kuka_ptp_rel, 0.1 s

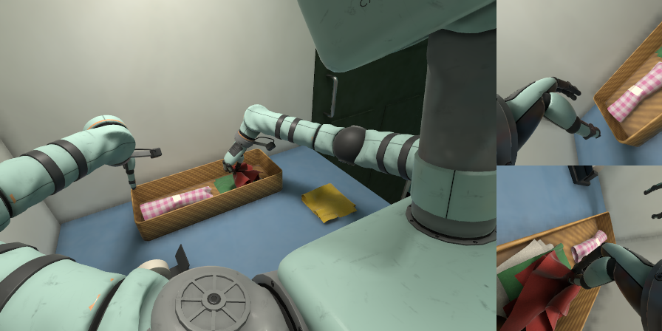R joints 83 14 -39 39 97 -81 -55, 672 7 867, 36 -7 -93, -17 98 -14, 0, tips 13 30 105, 18 41 105, 5 40 105. L joints 94 81 -79 106 78 -67 77, 612 302 1002, 17 9 -98, -99 0 -17, 68, tips 13 1 105, 18 -80 105, 3 -80 105. Torso joints 196. Base. Camera -21 227 1370, 77 -31 -56, -42 -91 -8

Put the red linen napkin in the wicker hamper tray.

R: PTP_REL {A1 -0.13, A2 -0.48, A3 -0.18, A4 -0.33, A5 -0.85, A6 1.20, A7 -0.13}
L: GRIP(68.8)
